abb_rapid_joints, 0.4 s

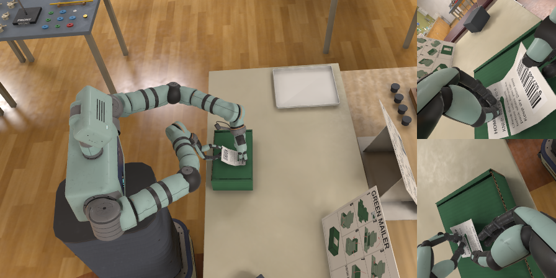R joints 91 -4 -89 77 86 -127 -43, 467 121 134, 99 -4 -16, -16 -38 -91, 18, tips 13 24 104, 18 55 106, 4 54 105. L joints 63 41 -51 76 114 -75 -26, 553 100 95, 1 -1 -100, -14 99 -1, 4, tips 13 -32 104, 18 -47 105, 3 -49 105. Torso joints 239. Base. Camera 425 -830 1519, 0 59 -80, 98 -15 -11
T_ROB_R: MoveAbsJ [91.5,-4.3,-88.7,77.3,85.9,-127.0,-43.0], vmax, fine, tool0;
T_ROB_R: g_MoveTo 17.7;
T_ROB_R: Set_thumb [12.8,24.2,104.3];
T_ROB_R: Set_index [17.7,54.7,105.7];
T_ROB_R: Set_middle [3.7,54.3,105.5];
T_ROB_L: MoveAbsJ [63.4,41.2,-50.8,76.3,114.4,-75.3,-25.9], vmax, fine, tool0;
T_ROB_L: g_MoveTo 3.8;
T_ROB_L: Set_thumb [13.4,-31.9,103.6];
T_ROB_L: Set_index [17.8,-47.3,104.9];
T_ROB_L: Set_middle [3.5,-49.2,104.7];
Set_torso [239.4];
Set_base [0.0,0.0,0.0];

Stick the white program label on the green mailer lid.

T_ROB_R: MoveAbsJ [92.0,-4.9,-88.7,78.0,87.6,-128.6,-41.1], vmax, fine, tool0;
T_ROB_R: Set_thumb [12.2,23.9,104.4];
T_ROB_R: Set_middle [3.7,54.3,105.4];
T_ROB_L: MoveAbsJ [62.9,40.5,-51.2,75.1,113.8,-75.1,-27.0], vmax, fine, tool0;
T_ROB_L: g_MoveTo 24.9;
T_ROB_L: Set_thumb [12.4,-19.3,106.9];
T_ROB_L: Set_index [17.9,-58.3,108.1];
T_ROB_L: Set_middle [2.5,-55.4,107.9];
Set_base [0.0,-0.2,0.0];
